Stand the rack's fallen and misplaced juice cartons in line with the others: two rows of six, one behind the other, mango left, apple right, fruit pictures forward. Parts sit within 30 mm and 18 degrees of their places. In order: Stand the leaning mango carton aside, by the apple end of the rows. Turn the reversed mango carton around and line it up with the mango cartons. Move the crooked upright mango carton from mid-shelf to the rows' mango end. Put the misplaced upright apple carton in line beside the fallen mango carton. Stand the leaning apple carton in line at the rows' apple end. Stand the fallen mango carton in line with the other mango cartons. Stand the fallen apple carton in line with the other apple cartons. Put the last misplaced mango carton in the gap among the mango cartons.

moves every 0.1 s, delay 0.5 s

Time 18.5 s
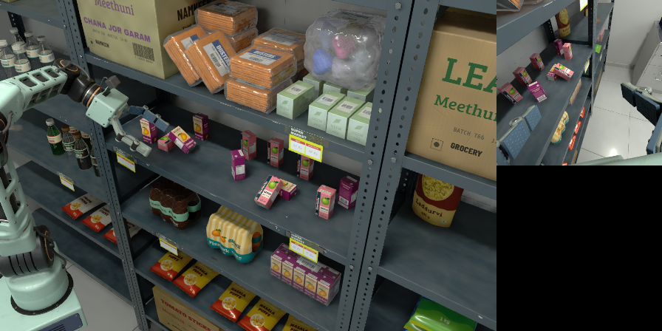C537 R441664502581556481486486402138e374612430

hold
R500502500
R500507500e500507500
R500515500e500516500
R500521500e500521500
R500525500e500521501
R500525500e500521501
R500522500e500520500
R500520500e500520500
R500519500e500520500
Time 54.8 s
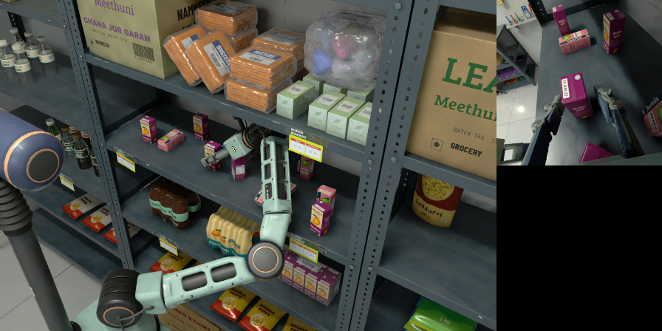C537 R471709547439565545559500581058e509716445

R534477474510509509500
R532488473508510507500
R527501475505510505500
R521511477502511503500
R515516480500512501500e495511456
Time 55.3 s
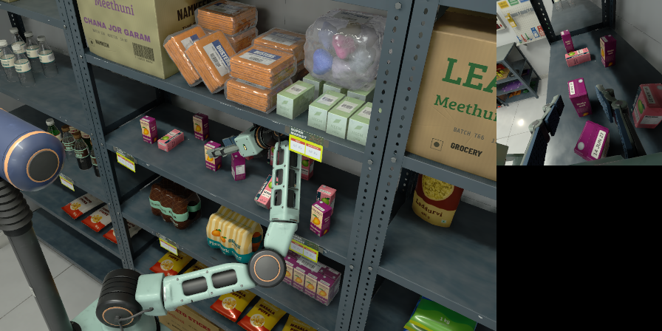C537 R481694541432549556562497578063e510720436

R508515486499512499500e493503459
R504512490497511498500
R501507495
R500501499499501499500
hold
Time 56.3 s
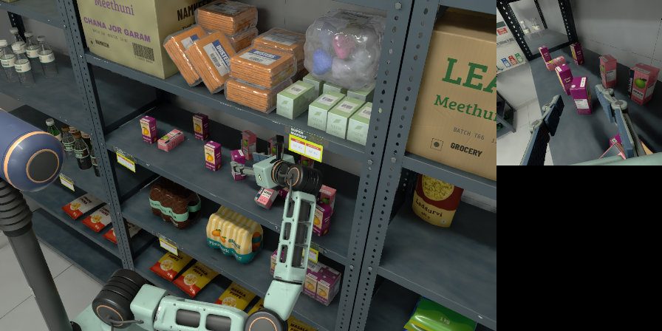C537 R497697523452539579584496553063e508730407

R500511513495507498500
R501511512495506499500
R501506507
R500502502
R500500500500501500500
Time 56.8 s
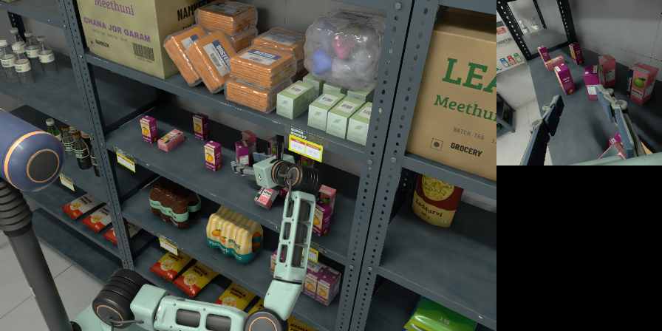C537 R497698524453540579585496552063e508729406

hold
hold
R501506504498503499500
R502511508495506498500
R500513511493508498500
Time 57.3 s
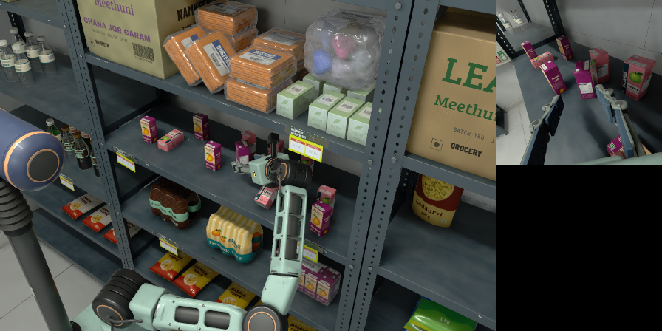C537 R498702529460545580589498545063e507726406

R498512514492510498500
R493508519491509497500
R491503523492507497500
R492502524493505498500
R494500521495504499487
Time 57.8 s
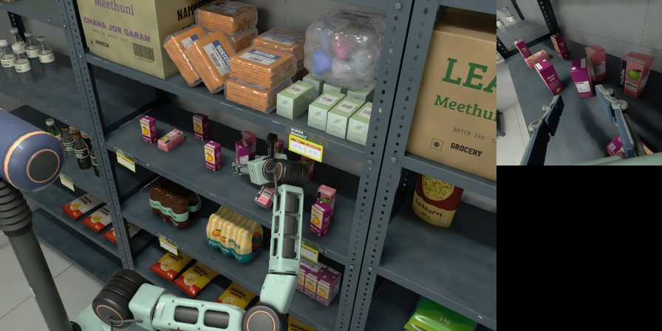C537 R498705531467550580592498539063e507721405

R496500516497503499500
R497500511498502499500
hold
hold
hold
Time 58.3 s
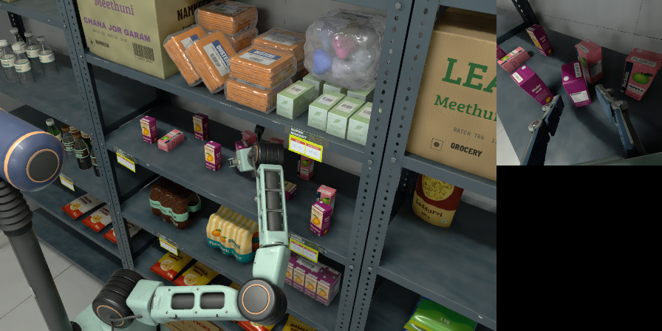C537 R495708541479562576596499527063e505708411

R500499500500500500482
hold
hold
hold
hold
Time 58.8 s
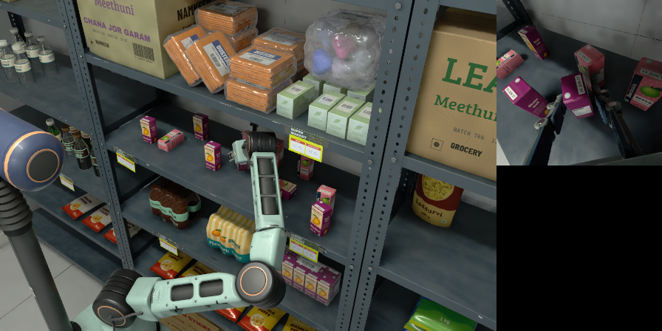C537 R494708546482565574597499524050e505703416

hold
hold
R499499499501501500500
R499497499501503501500
R499494498501504501500
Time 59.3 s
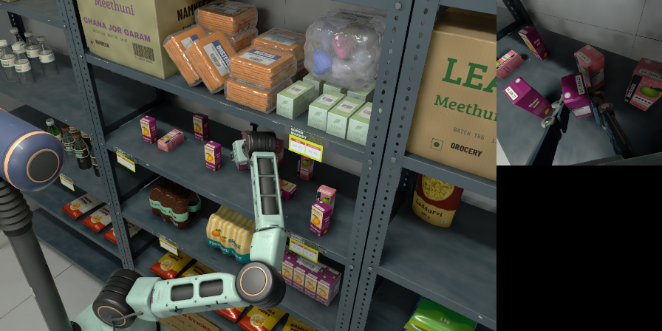C537 R494708546482565574597499524033e505703416

R499493497501504500500
R498493496501505500500
R499494497501504500500
hold
R500499500
hold
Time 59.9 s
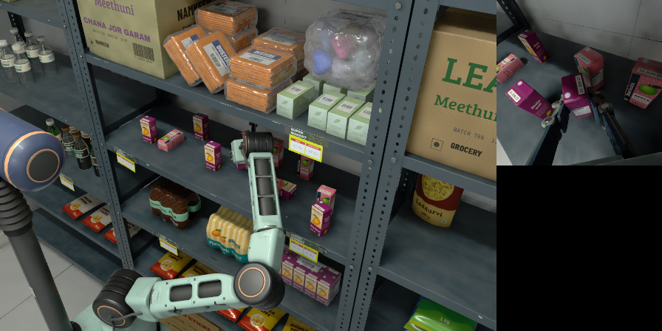C537 R493707546485564576598499520033e504702414

hold
R498495497501504500500
R497490494502509500500
R497487491503513500500
R497488491502515500500
R498491492500516500500e480472486
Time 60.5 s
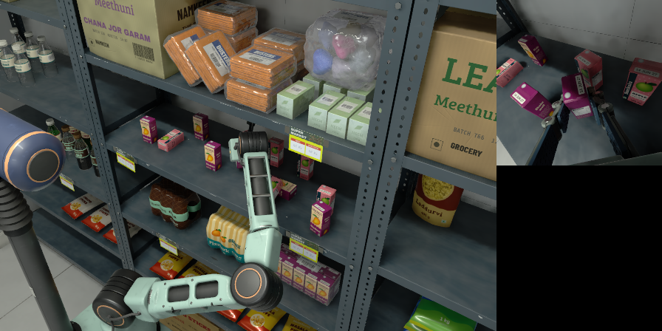C537 R493705545488563577599499516033e503699411

R497494493499516500500
R498498493499517500500
R498502493499517501500
R498506494499516501500
R499509494499516500500
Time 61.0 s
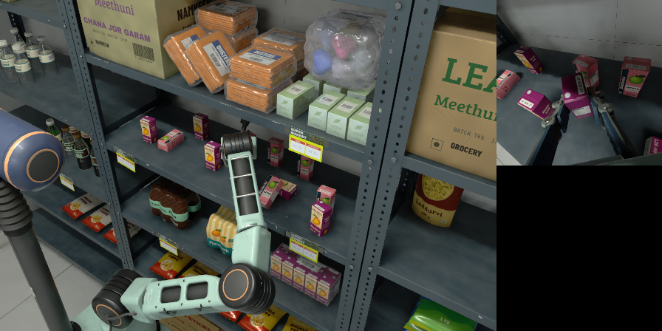C537 R492700542503560580600499498033e496691404

R499511493499516500500
R498512494499515501500
R499512495499512501500
R500511496499509501500
R499509497499506501500
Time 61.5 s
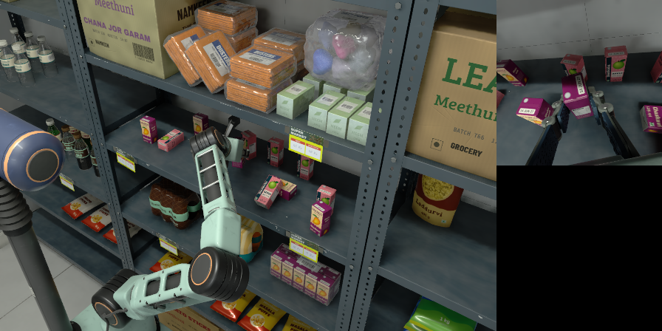C537 R491700538527562574594499467033e482674400

R499506498499504501500
hold
R500501499500501500500
R500500500
R500500500
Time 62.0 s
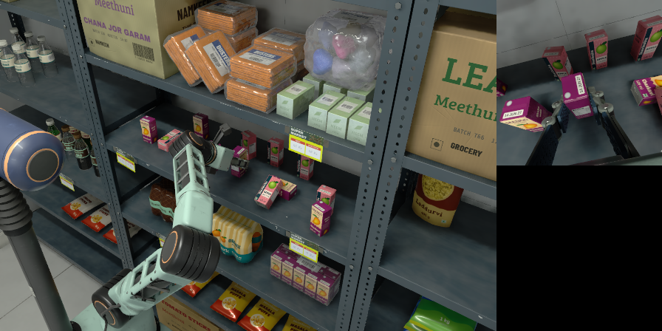C537 R490707535544563564583499444033e470663402

R500500500500500500524
hold
hold
hold
R500499500500499500503
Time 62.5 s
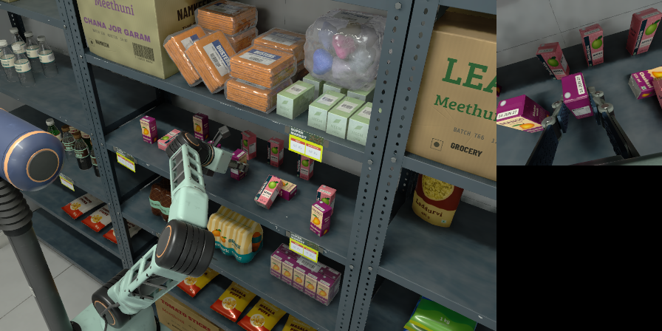C537 R490708535546564562581499441033e469661404

R500494500502496499500
R501487500504492498506
R502482501506488497500
R503479503507486497505
R504481506507485497500
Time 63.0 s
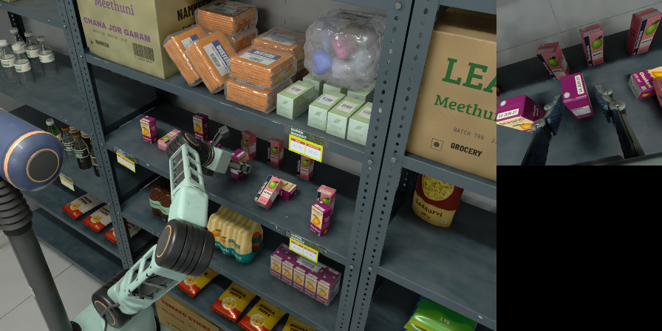C537 R490708535546564562581499441058e469661404

R505484508507484497500
R505487508507483498500
R503491507507484498500
R501494505506484499500
R498496503505483499500
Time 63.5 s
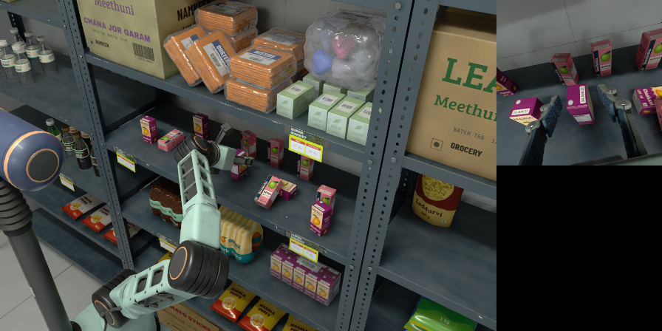C537 R491700535535556575591500458072e479673395

R498497502505483500500
R497498502504483500500
R496499501504483500500
R496500501504483501500
R495501501503482502500
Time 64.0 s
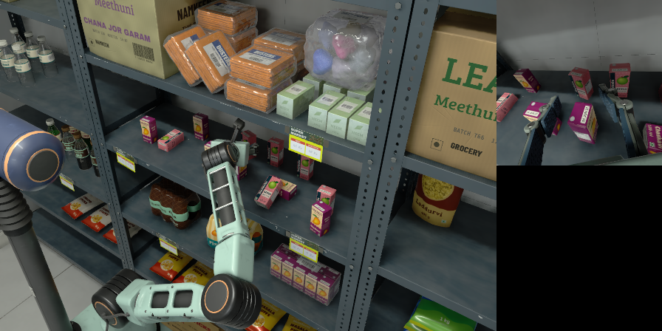C537 R492694539511545589599500488072e494695394

R494502501502482502500
R494502501502483502500
R495502501501484501500
R495502501500486500500
R496501501499489500500
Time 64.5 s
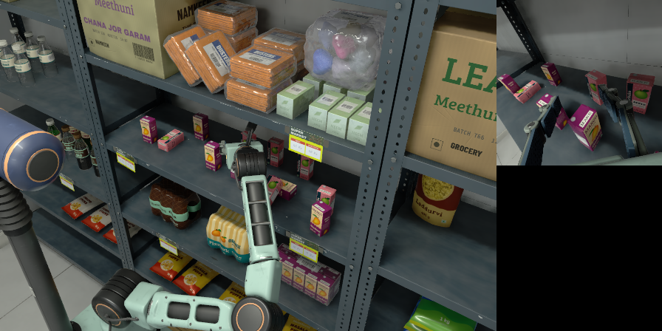C537 R490693540484538591599501517072e504713401

R497500500499494500500
hold
hold
R500499500500500500500
hold
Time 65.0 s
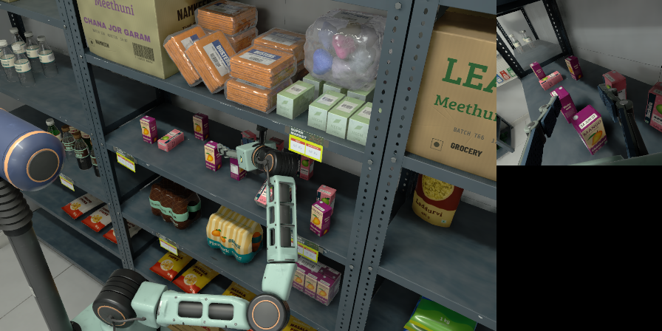C537 R487694540455536582588502547072e509726415

R500500500500499500500
R499499501499496499500
R498498501498493498500
R498498501497489497500
R498497500497487496500
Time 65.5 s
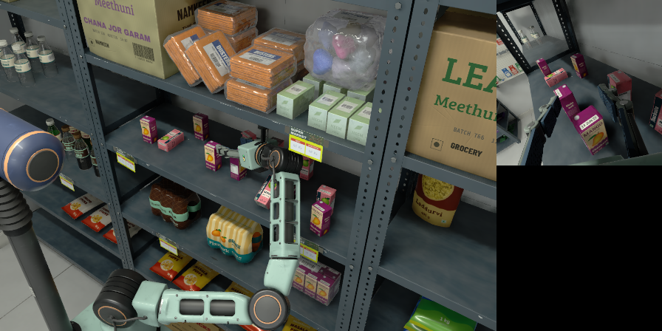C537 R487694540451536579585503552072e510726418

R499500499496486495500
R501504497495486494500
R504510495495488494500
R506514493496490494500
R507516493497492494500
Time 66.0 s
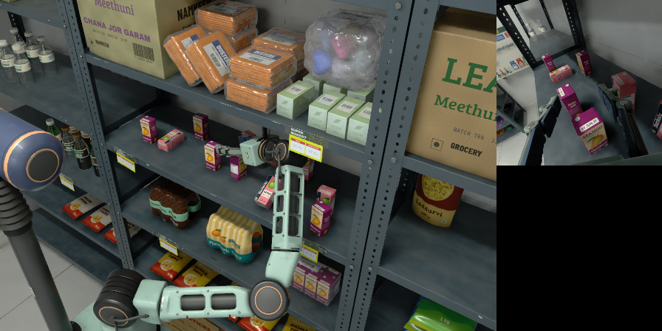C537 R486693540444540572579502561072e510724424

R507516495497495495486
R506514496497497496500
R505510497498498497500
R503505498
hold
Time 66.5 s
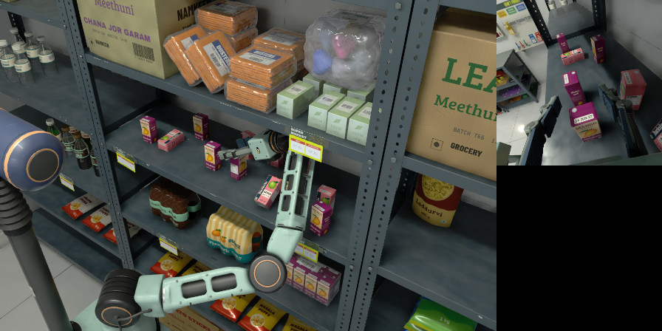C537 R487697538433551554563500578072e510717437

hold
R500500500499500500482
hold
hold
hold
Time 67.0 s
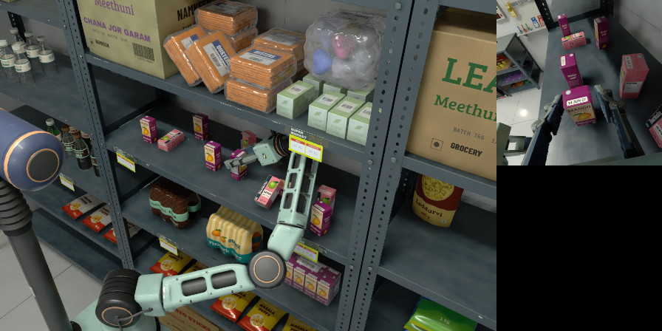C537 R490703536433557548558499582058e509717438

hold
hold
hold
R500497501501500500500
R500494502502501501500
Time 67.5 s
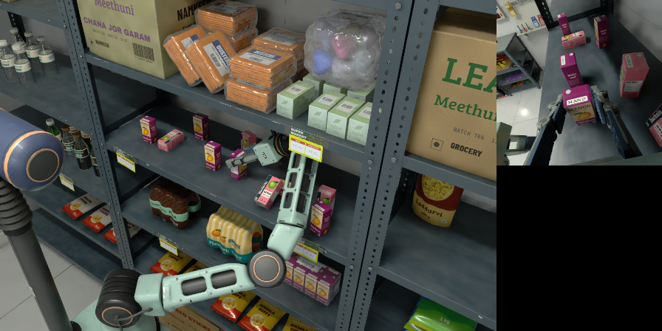C537 R490703536433558547558500582042e509717439

R500490504502502502500
R501489504502502502500
R501492503
R501497501501501501500
R500499500
hold
R500498500
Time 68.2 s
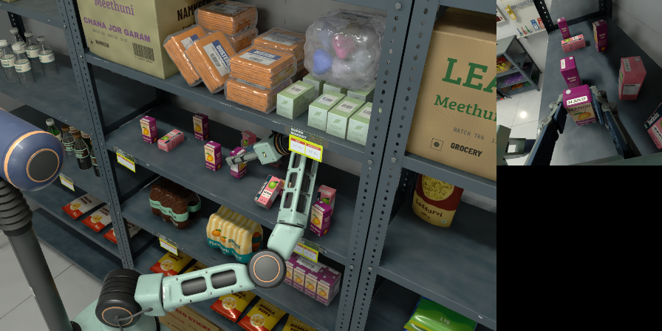C537 R490701537433556549559499581041e509716439

R502492505502503503500
R503484511505506505500
R502481518507510506500
R499481524507513506500
R492486527505514505500
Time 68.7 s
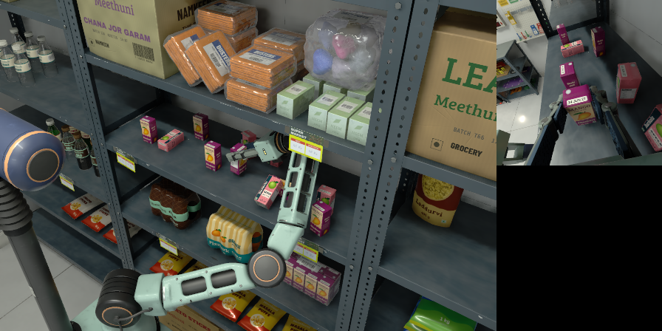C537 R491699538433554551560499580041e509716439

R483491528504514503500
R475496531502516502500
R469498532501518502500
R463499529500518502500
R460500525499518502500e492467488
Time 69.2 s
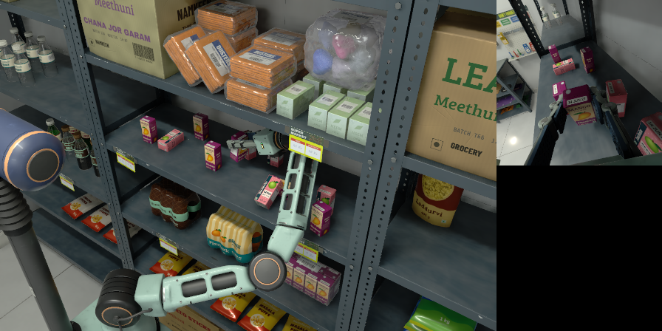C537 R491691545437544564571498570041e510717437

R458500521499519502500e486454488
R456500519499519502500e477439487
R456499518500518502500
R458500519500518502500e453425499
R460500521500518502500e447432511
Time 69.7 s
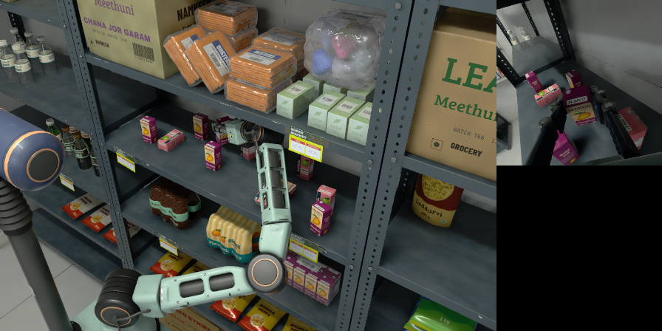C537 R477689562458539582589499546041e509712432

R462499524500518502500e442440522
R469499529500518502500
R477499534500518501500
R486501535499517500500
R492502532498515499500
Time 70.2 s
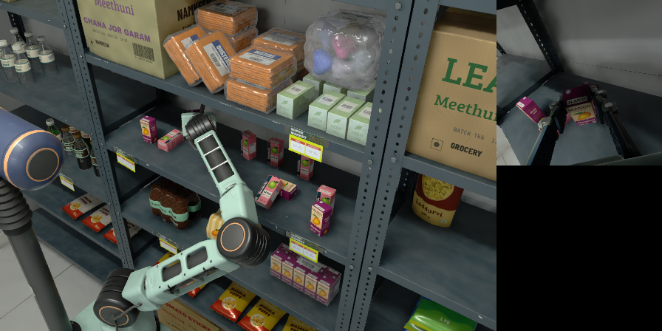C537 R454689573487539591599503513041e493678428

R494504530497514499500e475500547
R493507529495515500500e485510554
R492512529493515500500e484516558
R491516528492515501500e481521558
R491519525492514501500
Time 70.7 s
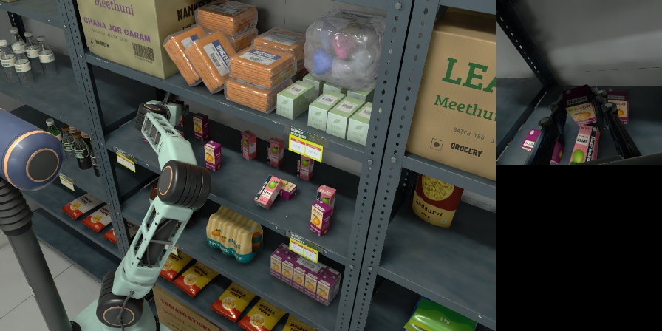C537 R439689589516539590598505480041e462653445

R493520521493511502500
R495519515495507502500
R498515509497505501500
R499510506499503500500
R499505502500501500500
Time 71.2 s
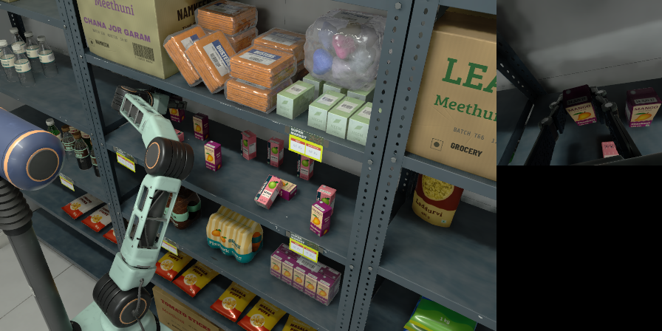C537 R435694607541550576587502451041e449662480

R500502500
hold
hold
R500503500
R500504500499500500524
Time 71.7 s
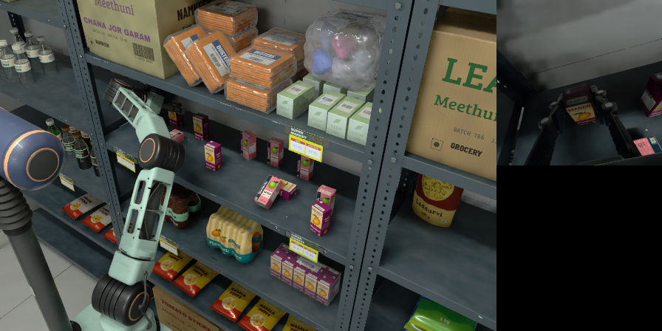C537 R433702613548556567581500442041e443668490

R500505500
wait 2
R500499500
hold
R499499498
R492495489
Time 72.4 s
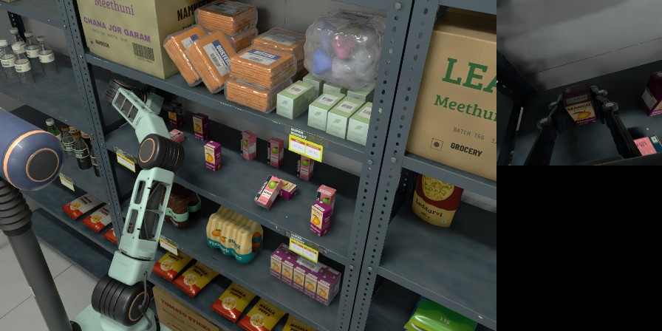C537 R433703613549556567581500441047e443668491

R485491480500500500503
R483489473
R487489471499500500505
R498489471499501500500
R510490472499502500500
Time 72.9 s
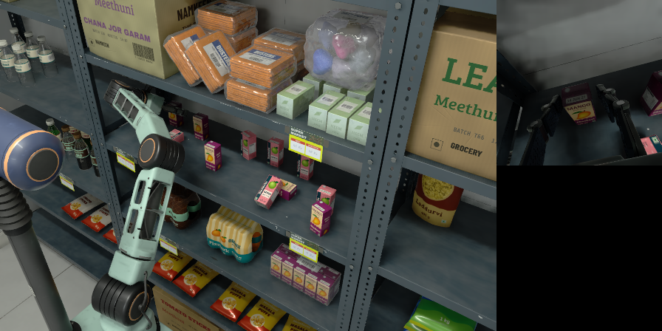C537 R433703613548556567581500441066e444668491

R524492472499503500500e511486472
R535493471500504499500e513485466
R540495470500504499500e510485462
R540496470500504500500
R542497470500504500500
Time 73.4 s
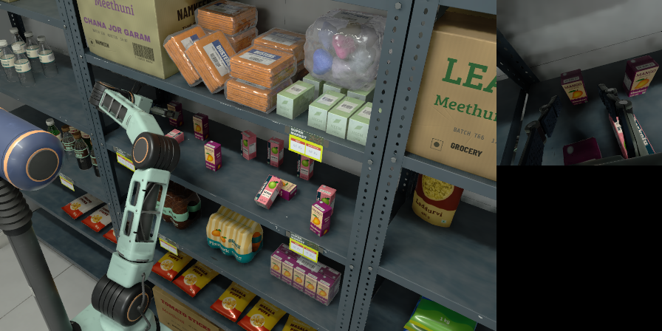C537 R427697599549556567581500441071e443660480

R543498470500504499500
R543498471500504499500e500491463
R543498472500505499500e504495468
R544499471500506500500e509499471
R541500472500506501500
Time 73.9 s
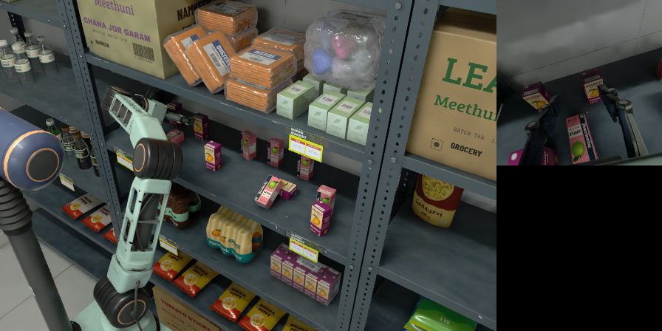C537 R445694583553555564577499436071e448651460

R535502475500505501500
R526503480499504500500
R514502489499503500500
hold
hold
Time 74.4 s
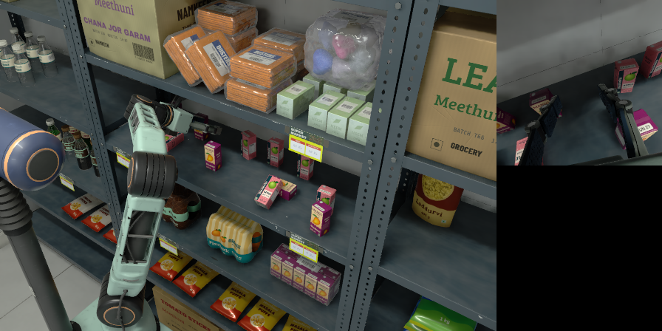C537 R468694567559555560572498431071e449647441

hold
R510504492500502500500
R520508486500504501500
R526511493500504501500
R526513504500503501500
